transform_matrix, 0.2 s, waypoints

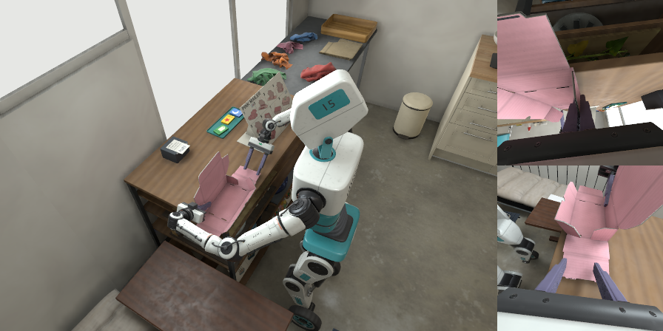R 454 -120 899, 10 64 -76, 99 -4 10, 66. L 552 172 896, -3 -84 -54, 100 -3 -1, 2. Base. Camera -132 949 2232, 34 -60 -73, -89 -45 -4
right matrix: -0.036 0.994 0.099 0.454 0.766 -0.036 0.641 -0.120 0.641 0.099 -0.761 0.899; gripper: 0.066
left matrix: 0.011 1.000 -0.028 0.552 0.539 -0.029 -0.841 0.172 -0.842 -0.006 -0.540 0.896; gripper: 0.002
base: 0.000 0.000 0.000

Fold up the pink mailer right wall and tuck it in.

right matrix: -0.003 0.999 0.040 0.425 0.683 -0.027 0.730 -0.153 0.731 0.029 -0.682 0.891; gripper: 0.106
left matrix: 0.013 1.000 -0.027 0.553 0.494 -0.030 -0.869 0.174 -0.869 -0.002 -0.494 0.903; gripper: 0.000
